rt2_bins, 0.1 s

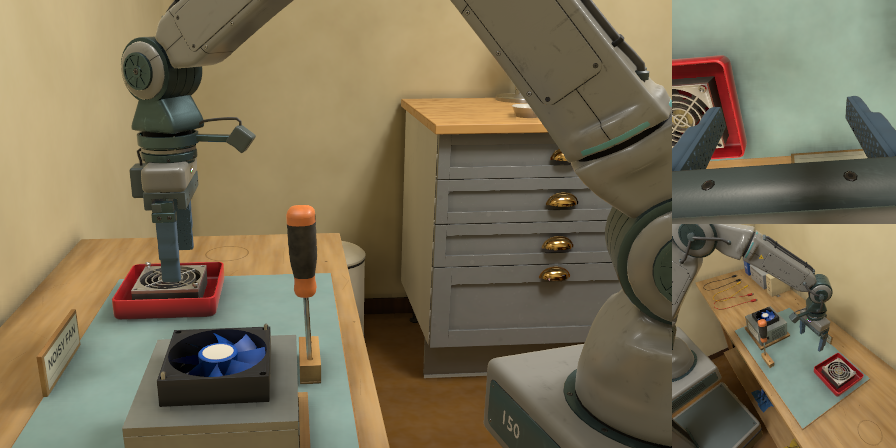R 479 -343 127, -1 1 -100, 21 98 1, 100. Camera 504 438 408, -27 -91 -30, -96 28 0

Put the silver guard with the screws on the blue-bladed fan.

0 129 107 119 128 128 128 22
